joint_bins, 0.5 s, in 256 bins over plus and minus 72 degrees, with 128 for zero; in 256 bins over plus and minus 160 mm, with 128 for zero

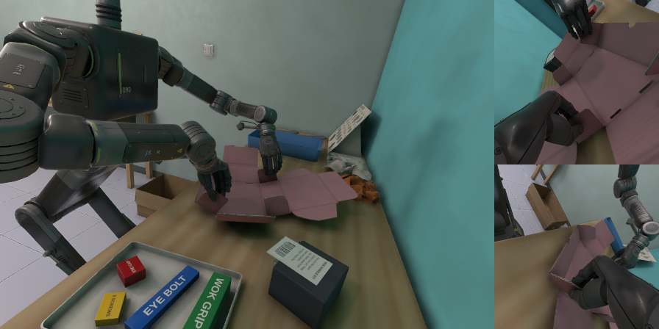R joints 64 53 -82 112 88 -47 -57, 398 -113 69, 28 6 -96, -21 98 0, 0, tips 16 38 124, 22 51 126, 4 50 123, -12 48 121, -28 49 109. L joints 54 42 -60 91 78 -56 -46, 521 150 64, 23 5 -97, -21 98 1, 0, tips 15 -39 123, 19 -52 124, 5 -51 126, -13 -51 122, -27 -50 109. Torso joints 301. Base. Camera 581 -699 423, -15 92 -37, 97 21 12

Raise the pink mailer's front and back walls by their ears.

134 106 130 89 157 95 122 0 128 128 128 128 128 128 128 128 128 128 129 128 128 128 128 113 138 128 156 80 146 149 0 128 128 128 128 128 128 128 128 128 128 128 128 128 128 128 128 128 128 128
